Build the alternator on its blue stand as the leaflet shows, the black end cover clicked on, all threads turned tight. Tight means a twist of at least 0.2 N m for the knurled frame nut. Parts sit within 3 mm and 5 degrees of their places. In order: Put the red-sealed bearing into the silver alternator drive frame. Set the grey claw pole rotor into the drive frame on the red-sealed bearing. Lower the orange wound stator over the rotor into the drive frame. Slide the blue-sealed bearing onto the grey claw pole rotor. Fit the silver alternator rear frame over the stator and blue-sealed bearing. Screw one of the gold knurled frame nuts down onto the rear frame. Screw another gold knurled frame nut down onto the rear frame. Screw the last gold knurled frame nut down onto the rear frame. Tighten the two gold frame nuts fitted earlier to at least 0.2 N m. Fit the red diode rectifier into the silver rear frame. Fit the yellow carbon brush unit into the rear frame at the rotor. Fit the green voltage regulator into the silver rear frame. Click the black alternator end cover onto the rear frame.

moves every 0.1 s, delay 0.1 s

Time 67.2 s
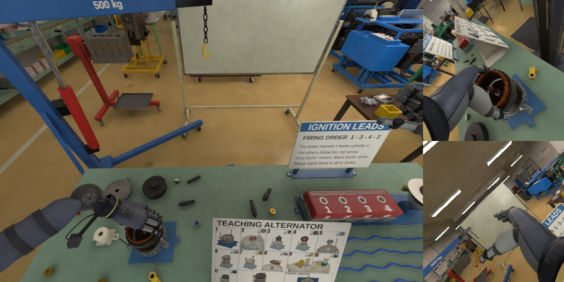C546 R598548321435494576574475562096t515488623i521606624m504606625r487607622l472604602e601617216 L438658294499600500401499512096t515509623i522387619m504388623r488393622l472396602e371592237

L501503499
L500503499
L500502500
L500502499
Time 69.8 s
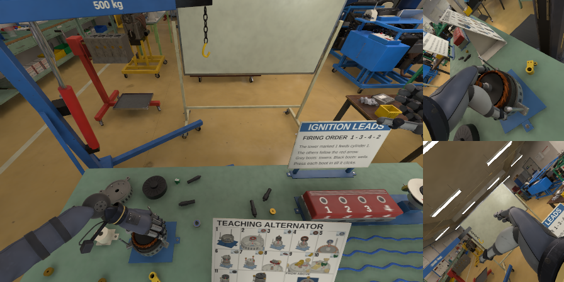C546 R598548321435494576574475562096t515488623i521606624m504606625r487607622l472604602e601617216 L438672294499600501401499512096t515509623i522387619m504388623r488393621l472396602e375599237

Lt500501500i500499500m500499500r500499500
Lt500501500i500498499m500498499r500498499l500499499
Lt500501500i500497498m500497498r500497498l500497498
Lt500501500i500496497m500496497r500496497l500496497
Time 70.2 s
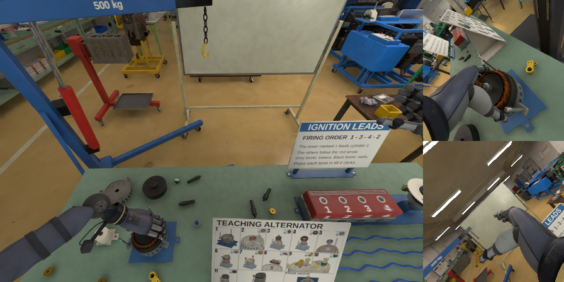C546 R598548321435494576574475562096t515488623i521606624m504606625r487607622l472604602e601617216 L438672294500600501401500512096t515514622i522385619m504387622r488392621l472396602e375599237

Lt500509496i500489492m500491493r500491494l500490493
Lt499513491i499492494m500494495r500492495l500491493
Lt500512492i499497498m500499499
Lt497503497i500503503
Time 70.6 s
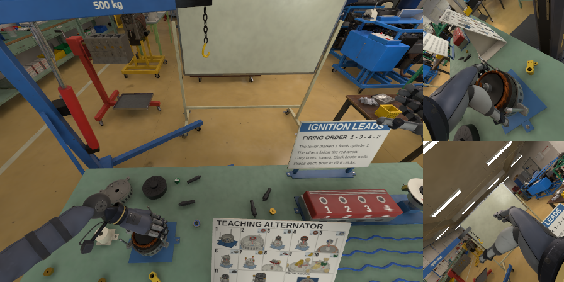C546 R598548321435494576574475562096t515488623i521606624m504606625r487607622l472604602e601617216 L438672294499600501401499512096t515522619i522376612m504379616r488383616l472386595e375599237

Lt500498501i500506505
Li500506504m500501501
L499499500
L499494500t501499500
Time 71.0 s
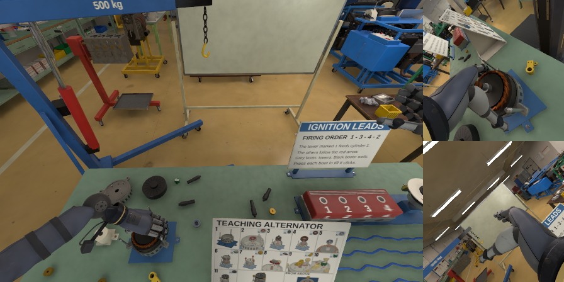C546 R598548321435494576574475562096t515488623i521606624m504606625r487607622l472604602e601617216 L438672294499600501401499512096t514526615i521380616m504381618r488382615l472386595e375599237

L500488500
L500479500
L500470499
L500463499
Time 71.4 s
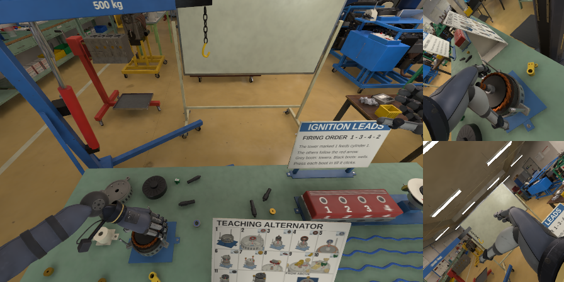C546 R598548321435494576574475562096t515488623i521606624m504606625r487607622l472604602e601617216 L438667294499600501401499512096t516524616i521382617m504381618r488382615l472385595e374597237

L500459500
L500463500
L500470500
L500482500
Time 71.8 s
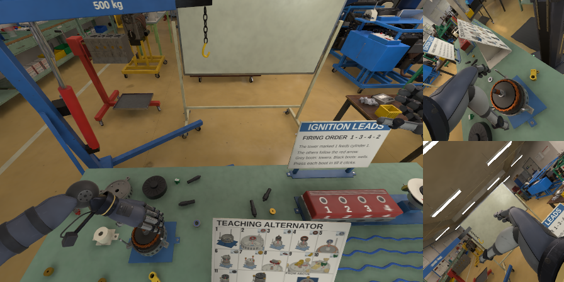C546 R598548321435493576574475562096t515488623i521606624m504606625r487607622l472604602e601617216 L438651294499600501401499512096t516524616i521382617m504381618r488381615l472385594e369589237

hold
hold
hold
hold
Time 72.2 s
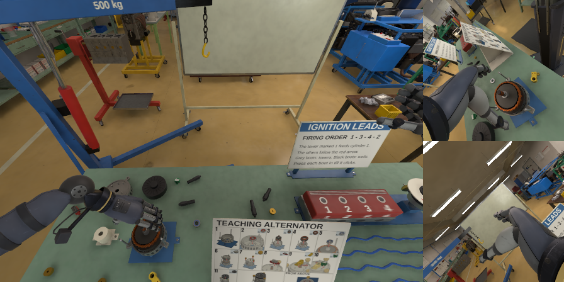C546 R598548321435494576574475562096t515488623i521606624m504606625r487607622l472604602e601617216 L438647294499600501401499512096t516524616i521382617m504381618r488381615l472385594e368587238

hold
L500501500
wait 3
Lm500501500
Lt499498502i498503502m500515502r500507502l499500500
Lt502494505i496507505m500550494r500539503l501518510
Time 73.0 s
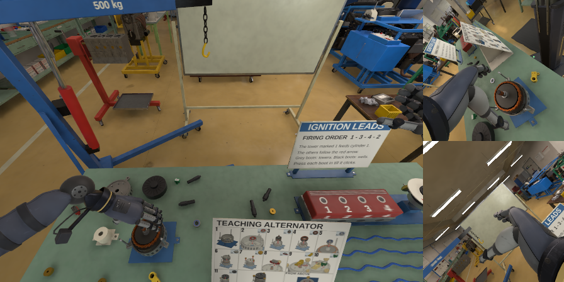C546 R598548321435494576574475562096t515488623i521606624m504606625r487607622l472604602e601617216 L438647294499600501401499512096t516524616i521382617m504381618r488381615l472385594e368587238

Lt501491506i495510506m501566472r501570480l504554508
Lt500490505i496509505m502553460r502565455l507571481
Lm502523467r502534454l505552456
Lm501507482r501508475
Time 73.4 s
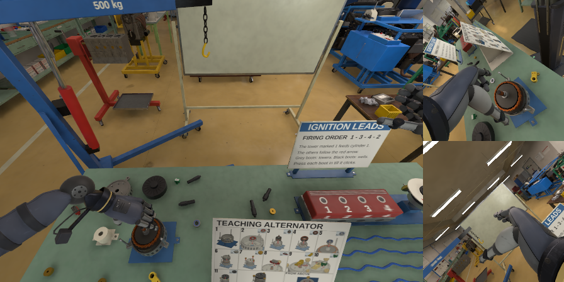C546 R598548321435494576574475562096t515488623i521606624m504606625r487607622l472604602e601617216 L438647294499600501401499512086t516518621i516390622m505443602r488441607l474425606e368587238

Lr501501493l501502483
Lm500501496r501500498
L501500501501501500500t500490501i500511502r500500496l501499496
L505500502503505499500t500484501i500518502
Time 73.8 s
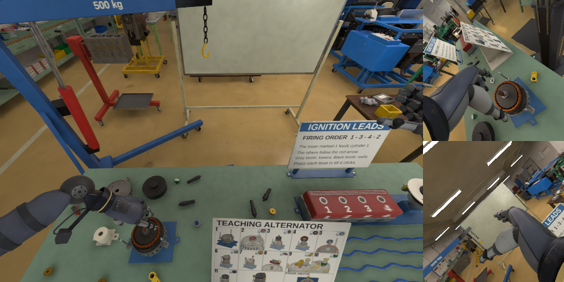C546 R598548321435494576574475562096t515488623i521606624m504606625r487607622l472604602e601617216 L438647294499600501401499512072t515512623i515394623m506456575r490460570l479461563e368587238

L510500503505508499500t500485501i500516501
L514500504506512499500t500487500i500512500r500500499
L517500505508514499500t500491500i500506500
L519500506508516499500t500486500i501512500m500500499r500500499l500500499
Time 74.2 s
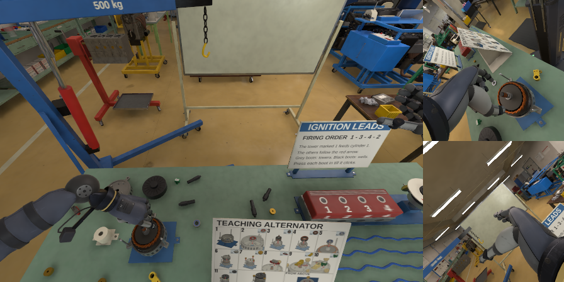C546 R598548321435494576574475562096t515488623i521606624m504606625r487607622l472604602e601617216 L441647295501600507403499523045t516495624i515414625m506456574r490460566l479461559e370590240

L520499507508516499500t500496500i500503500m500501500r501500500l500501500
L520500508507517499500t500497500i500503500r500500501
L520500507506518499500t501487498i501515498m500500499r500500499l500500499
L521500508504518499500t499500500i500501500m500499500r499500500l500500501
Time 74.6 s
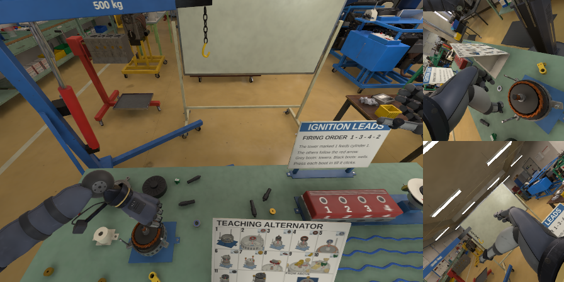C546 R598548321435494576574475562096t515488623i521606624m504606625r487607622l472604602e601617216 L450647299506598518411497545032t515486624i515421625m506457574r490460566l479461559e375597246

L522500508503518499500l500500501
L522500508503518500500m500500501r500500501
L521500508503518500500
L521500509503518500500
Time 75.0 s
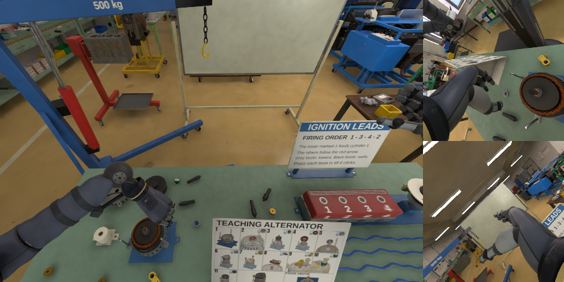C546 R598548321435494576574475562096t515488623i521606624m504606625r487607622l472604602e601617216 L459647302512597521426495567030t515485624i515422625m506456574r490460566l478461560e383603256

L521502509502518499500
L521509509501518499500
L521518509501518498500
L520530508500517497500
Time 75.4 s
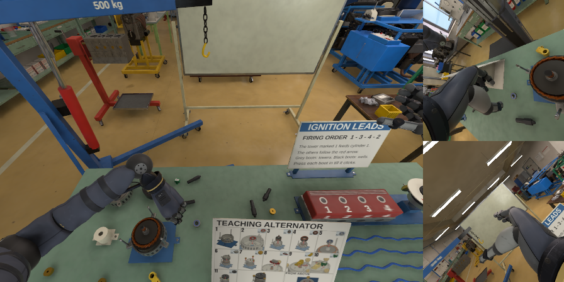C546 R598548321435494576574475562096t515488623i521606624m504606625r487607622l472604602e601617216 L468649306519596520447493584031t515486624i515422625m506456574r490460566l478461560e393607266

L519541508499516496500
L517547507499515495500
L515548507499514495500
L513545506499513495500
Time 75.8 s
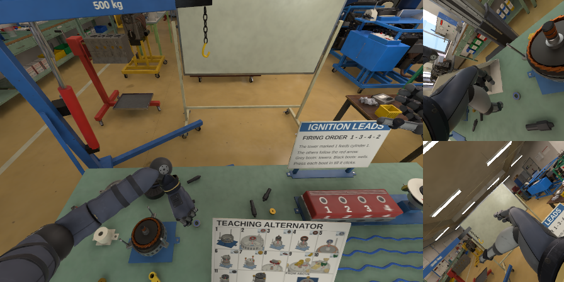C546 R598548321435494576574475562096t515488623i521606624m504606625r487607622l472604602e601617216 L477665309528595513468497595031t515486624i515422625m506456574r490460566l478461560e405612272

L512540505499511496500
L508532504500507498500
L504523502500504499500
L500511501
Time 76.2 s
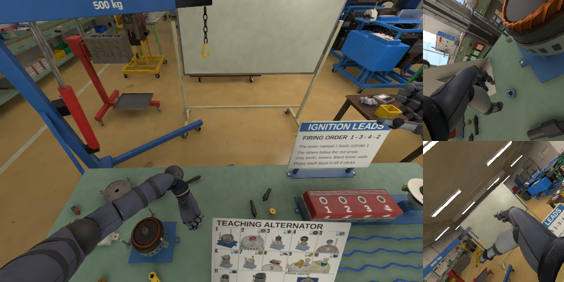C546 R598548321435494576574475562096t515488623i521606624m504606625r487607622l472604602e601617216 L482682311535594506484500599031t515486624i515422625m506456574r490460566l478461560e417615276

L499503500
hold
hold
L500508500
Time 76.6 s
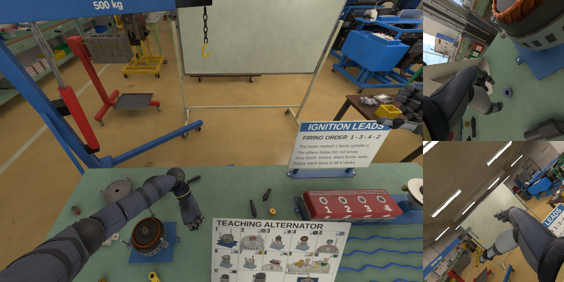C546 R598548321435494576574475562096t515488623i521606624m504606625r487607622l472604602e601617216 L482685311535593505485500599031t515486624i515422625m506456574r490460566l478461560e419615276

L499517500
L499521499500499500500
L499519500
L499515500
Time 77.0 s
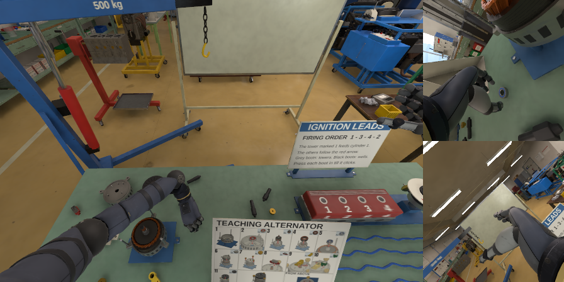C546 R598548321435494576574475562096t515488623i521606624m504606625r487607622l472604602e601617216 L482690311535593505484500599031t515486624i515422625m506456574r490460566l478461560e421616276

L500510500
hold
hold
L499500500
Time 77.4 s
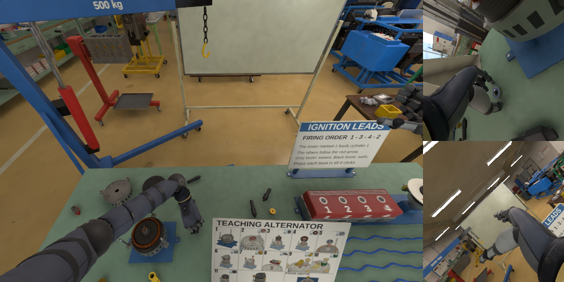C546 R598548321435494576574475562096t515488623i521606624m504606625r487607622l472604602e601617216 L482695311535593506484500599031t515486624i515422625m506456574r490460566l478461560e423617276

hold
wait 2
Lt500494500i499505500
hold
Lt500494500i500505500
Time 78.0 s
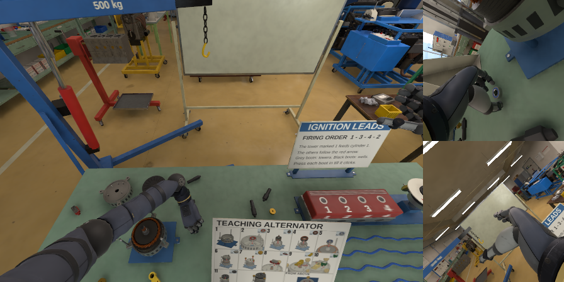C546 R598548321435494576574475562096t515488623i521606624m504606625r487607622l472604602e601617216 L482695311535593506484500599027t515483625i515424626m506456574r490460566l478461560e423617276

Lt500495500i500506500
Lt500496500i500506500
Lt500496500i500506500
Lt500495500i500506500
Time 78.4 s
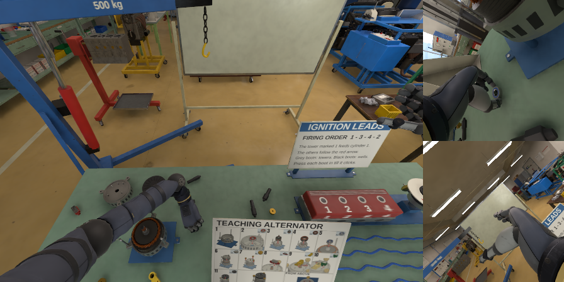C546 R598548321435494576574475562096t515488623i521606624m504606625r487607622l472604602e601617216 L482695311535593506484500599018t515477625i515431626m506456574r490460566l478461560e423617276

Lt500495500i500506500
Lt501496499i501505499r500500499l501500499
Lt501492498i502509497m500500498r500500497l501499498
Lt501488497i502512496m500500497l501500497
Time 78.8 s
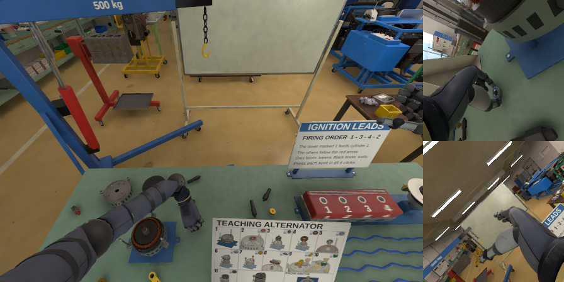C546 R598548321435494576574475562096t515488623i521606624m504606625r487607622l472604602e601617216 L482695311535593506484500599016t515476625i515433626m506456574r490460566l479461559e423617276

Lm500500497r500500497l501500497
L500494500t501487497i501511497m500500497r500500497
L500483500m500500497r500500497l501500497
L500476500m500500497r500500497
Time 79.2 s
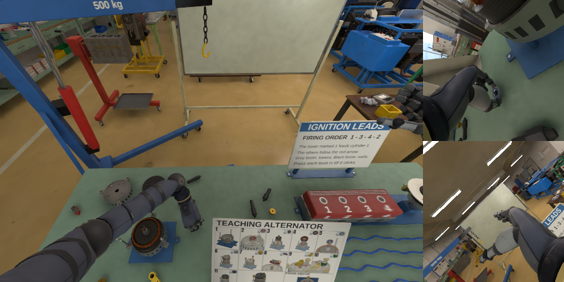C546 R598548321435494576574475562096t515488623i521606624m504606625r487607622l472604602e601617216 L482693311535593506484500599015t515475624i515434625m506456570r490460562l479461556e423617276

L500477500
L500484500m500500497r500499497l500500498
L501492500
Lm500500497r500499498l500499498
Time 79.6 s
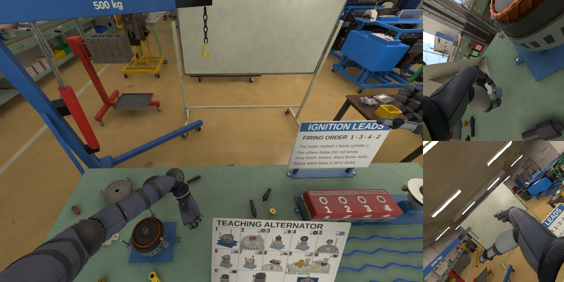C546 R598548321435494576574475562096t515488623i521606624m504606625r487607622l472604602e601617216 L482685311535593506484500599015t515475624i515434625m506456567r490460559l479461553e418616276

hold
Lm500499498r499499498l500499499
L498493499501499500500
L495479497502497501500
L491466495502494502500m500500499r500498499l500499499
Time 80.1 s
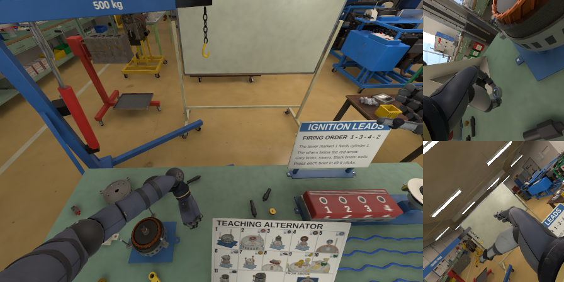C546 R598548321435494576574475562096t515488623i521606624m504606625r487607622l472604602e601617216 L482684311535593506484499599016t515475624i515434625m506455564r490459557l479460551e417616275

L489455494502492503500
L488449494503492504500
L487447493504492504500
L486447493503490503500
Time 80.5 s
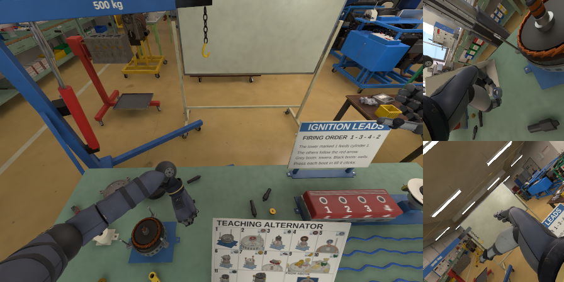C546 R598548321435493576574475562096t515488623i521606624m504606625r487607622l472604602e601617216 L477666309530594514474494596016t515475624i515434625m507455563r490457556l478459551e406612272

L484448492503489503500
L480457490502486503500
L474474488501483502500
L470489486500481500500
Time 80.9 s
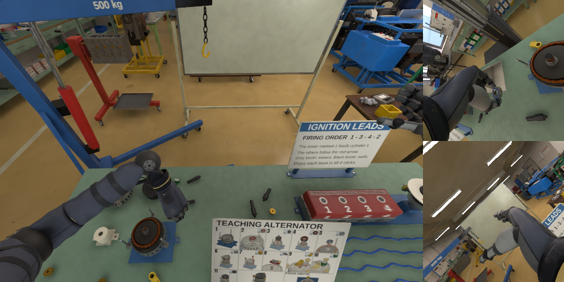C546 R598548321435493576574475562096t515488623i521606624m504606625r487607622l472604602e601617216 L471647306523595522461488591015t515475624i515434625m507455563r490457556l478459551e394606268

L469496486500481499500
L468499486499481498500
L468500487499481497500
L468500487499481495500
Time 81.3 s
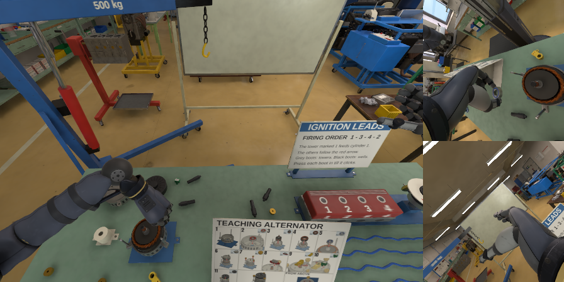C546 R598548321435493576574475562096t515488623i521606624m504606625r487607622l472604602e601617216 L459642301516595528438488577015t515475624i515434625m507455563r490457556l478459551e380600254

L469501487499482494500
L471502488499484493500e474460465
L475504490499487493500
L483508493499491495500
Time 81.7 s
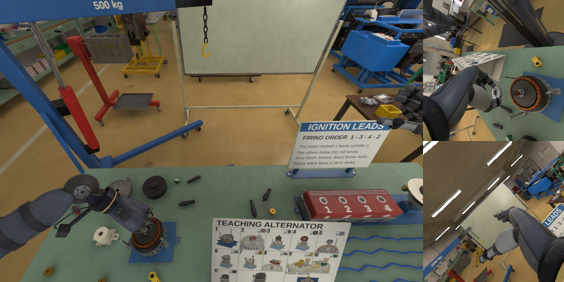C546 R598548321435493576574475562096t515488623i521606624m504606625r487607622l472604602e601617216 L444642295516594531417496555015t515475624i515434625m507455563r490457556l478459551e368586238

L493514497
L499513500
hold
hold
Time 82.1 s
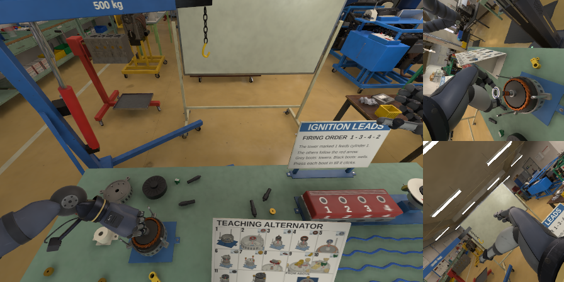C546 R598548321435494576574475562096t515488623i521606624m504606625r487607622l472604602e601617216 L439647293517593531413500549015t515475624i515434625m507455563r490457556l478459551e365581233

hold
hold
hold
L500501500501499500500
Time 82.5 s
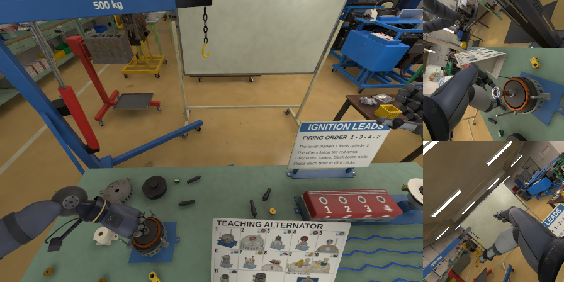C546 R598548321435494576574475562096t515488623i521606624m504606625r487607622l472604602e601617216 L439647293517593531413500549015t515475624i515434625m507455563r490457556l478459551e365582233

L499504501
L499505500
L500506500
L500506500
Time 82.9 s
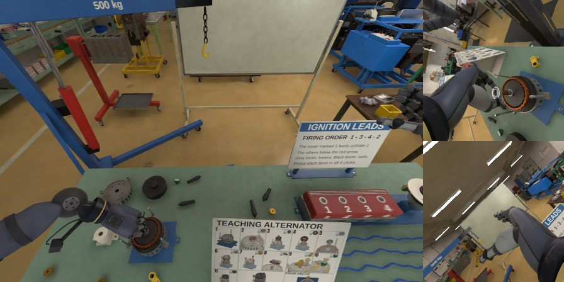C546 R598548321435494576574475562096t515488623i521606624m504606625r487607622l472604602e601617216 L439648294517593532412500548015t515475624i515434625m507455563r490457556l478459551e365582233

L500506501
L500505500
L500505500
L500506500
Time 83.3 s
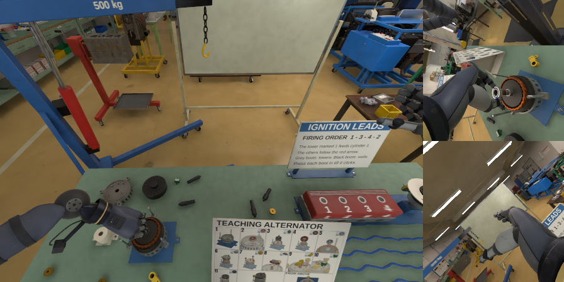C546 R598548321435494576574475562096t515488623i521606624m504606625r487607622l472604602e601617216 L439651294517593532412499548015t515475624i515434625m507455563r490457556l478459551e366583232

L500506500
L500505500
L500505500
L500506500
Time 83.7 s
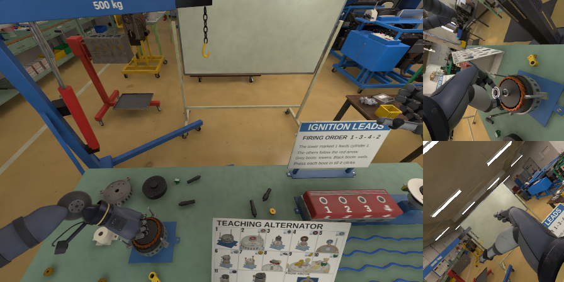C546 R598548321435494576574475562096t515488623i521606624m504606625r487607622l472604602e601617216 L439653294517593532412500548015t515475624i515434625m507455563r490457556l478459551e367585232

L500506500
L500506500
L500505500
L500505500
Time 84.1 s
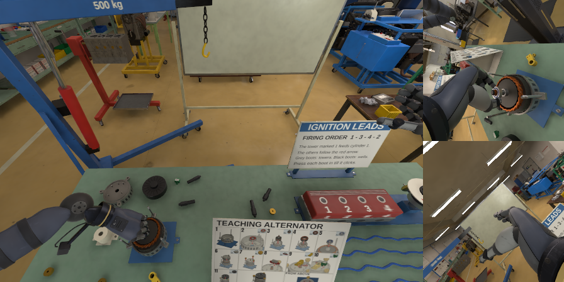C546 R598548321435494576574475562096t515488623i521606624m504606625r487607622l472604602e601617216 L439656294517593532412500548015t515475624i515434625m507455563r490457556l478459551e368587232

L500506500
L500506499
L500505499
L500505500
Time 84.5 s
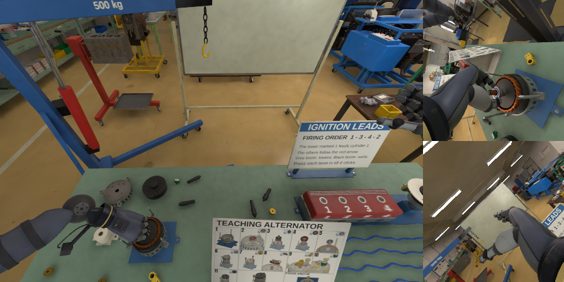C546 R598548321435494576574475562096t515488623i521606624m504606625r487607622l472604602e601617216 L439658294517593532412500548015t515475624i515434625m507455563r490457556l478459551e368588232

L500505500
L500504500
hold
hold
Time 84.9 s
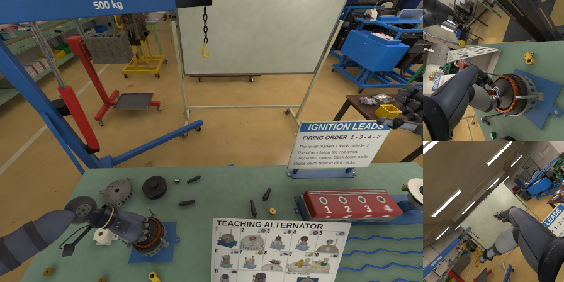C546 R598548321435494576574475562096t515488623i521606624m504606625r487607622l472604602e601617216 L439660294517593532412500548015t515475624i515434625m507455563r490457556l478459551e369589232

Lt502489498i501509498
Lt501496499i501504499
Lt500501500i500499500
Lt500502500i500498500
Lt500503500i500497500
Lt500504500i500496500
Lt500506500i500493500m500501504r500502504l500501501
Lt501504500m500502507r500501504l500502505
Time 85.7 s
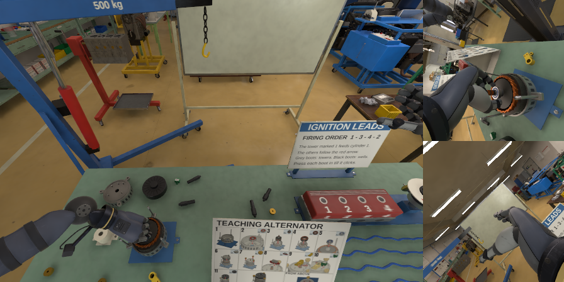C546 R598548321435494576574475562096t515488623i521606624m504606625r487607622l472604602e601617216 L439661294517593532412500548022t514480624i515429625m507455563r490457556l478459551e369589232

Lm500501508r500502507l500501504
Lm500500506l501501506
Lm500500503r500500503
L500496500m500499504r500500502l501500504
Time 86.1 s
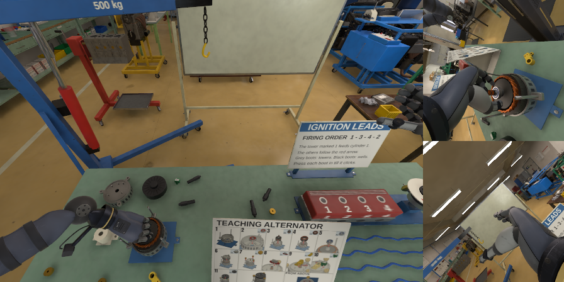C546 R598548321435494576574475562096t515488623i521606624m504606625r487607622l472604602e601617216 L439660294517593532412499548027t515483624i515424625m507457570r490459563l478460556e369589232

L500490500m500499504r500500502l500500502
L500481500m500499504
L500473500m500500501r500501501
L500471500
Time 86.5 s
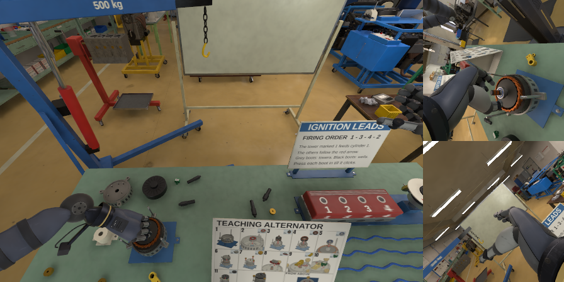C546 R598548321435494576574475562096t515488623i521606624m504606625r487607622l472604602e601617216 L439655293517593532412499548027t515483624i515424625m507456575r490459565l479461559e368587232

L500473500r500500501
L500482500
L500493500
hold
